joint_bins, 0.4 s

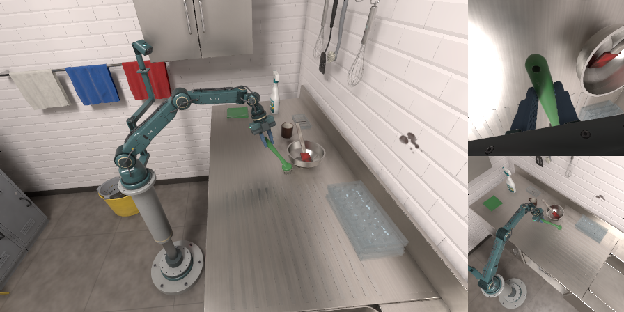R joints -13 49 55 34 57 -123, 652 42 1032, 29 -25 -92, 94 26 22, 24. Camera 478 -807 1647, 1 78 -62, 100 -6 -7

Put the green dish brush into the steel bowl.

139 138 100 52 117 149 0
